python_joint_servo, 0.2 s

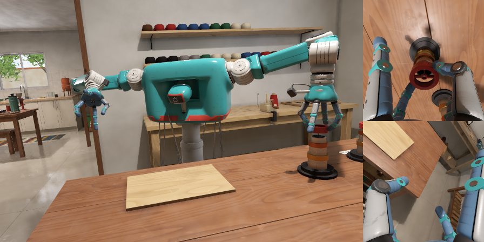R joints 40 82 -33 137 56 -50 133, 460 -245 216, 70 41 -58, 51 -86 1, 69, tips 0 -42 123, 96 0 109, 0 41 123, -94 0 111. L joints 38 104 -42 105 -77 78 -101, 369 527 151, 3 -3 -100, -44 -90 1, 44, tips 0 29 123, 81 0 120, 0 -29 123, -81 0 120. Torso joints 429. Base. Camera 1135 363 319, -92 -34 -18, -33 94 -7
right.servo_j([0.692, 1.434, -0.573, 2.388, 0.982, -0.871, 2.315])
right.gripper.move(0.069)
right.move_thumb(0.000, -0.042, 0.123)
right.move_index(0.096, 0.000, 0.109)
right.move_middle(0.000, 0.041, 0.123)
right.move_ring(-0.094, 0.000, 0.111)
left.servo_j([0.656, 1.817, -0.734, 1.841, -1.335, 1.357, -1.755])
left.gripper.move(0.044)
left.move_thumb(0.000, 0.029, 0.123)
left.move_index(0.081, 0.000, 0.120)
left.move_middle(0.000, -0.029, 0.123)
left.move_ring(-0.081, 0.000, 0.120)
torso.move(0.429)
base.move(0.000, 0.000, 0.000)

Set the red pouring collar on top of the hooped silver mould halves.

right.move_thumb(0.000, -0.041, 0.123)
right.move_ring(-0.097, 0.000, 0.108)
left.servo_j([0.648, 1.808, -0.740, 1.847, -1.353, 1.347, -1.746])
left.gripper.move(0.030)
left.move_thumb(0.000, 0.017, 0.119)
left.move_index(0.085, 0.000, 0.118)
left.move_middle(0.000, -0.012, 0.117)
left.move_ring(-0.085, 0.000, 0.118)
